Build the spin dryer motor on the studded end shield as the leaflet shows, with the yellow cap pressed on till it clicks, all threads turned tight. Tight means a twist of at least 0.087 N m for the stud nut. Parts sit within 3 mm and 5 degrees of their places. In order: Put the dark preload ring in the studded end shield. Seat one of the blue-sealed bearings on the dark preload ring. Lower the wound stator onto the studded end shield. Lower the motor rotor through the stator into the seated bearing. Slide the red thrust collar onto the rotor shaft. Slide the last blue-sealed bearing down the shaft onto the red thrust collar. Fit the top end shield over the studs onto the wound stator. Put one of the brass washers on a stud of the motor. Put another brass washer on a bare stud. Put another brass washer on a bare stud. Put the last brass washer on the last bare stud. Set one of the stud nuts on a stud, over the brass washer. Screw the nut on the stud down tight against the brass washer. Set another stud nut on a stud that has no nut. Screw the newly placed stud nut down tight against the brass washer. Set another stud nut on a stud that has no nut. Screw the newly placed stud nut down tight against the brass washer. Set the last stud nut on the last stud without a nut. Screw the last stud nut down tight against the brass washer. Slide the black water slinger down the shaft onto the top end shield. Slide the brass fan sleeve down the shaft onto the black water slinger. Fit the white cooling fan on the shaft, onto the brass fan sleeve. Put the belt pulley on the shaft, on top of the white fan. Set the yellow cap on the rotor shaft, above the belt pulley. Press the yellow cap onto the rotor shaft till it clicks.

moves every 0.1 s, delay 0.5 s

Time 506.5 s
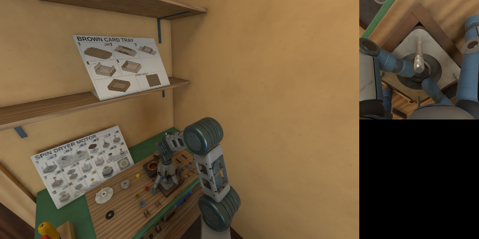C530 R481675372500600500432500574020t500480628i603500654m500520628r403500656e517561331

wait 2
R500500500
hold
Rm500490491
hold
Rt500505497
R500501500t500502498m500495496r501500500
R499502500t500499500m500501500r501500500
R499502500499499501500t500498499m500503500r500500501
R500501500499500501500t500498500r500500501
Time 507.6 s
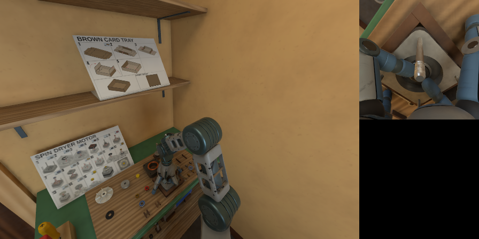C530 R482676372501600501432500574020t500480628i604500653m500520628r402500655e516561332

R500494500t500499500r501500501
R500484500500500500500r500500499
R500472500500496500500i504500498r496500498
R499463499500490500500i511500492r485500491
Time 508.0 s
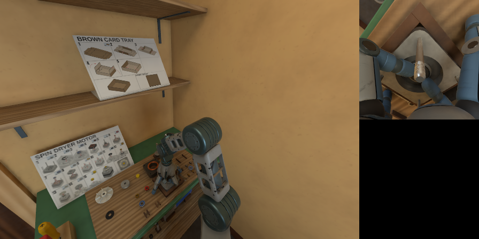C530 R481676372501600501432500574020t500480628i604500653m500519628r401500655e516561332

R495460496500486500500i515500489r482500489
R491460492500484500500r483500489
R484467485499483500500i506500495r488500491
R478478477499483499500i506500495r492500493
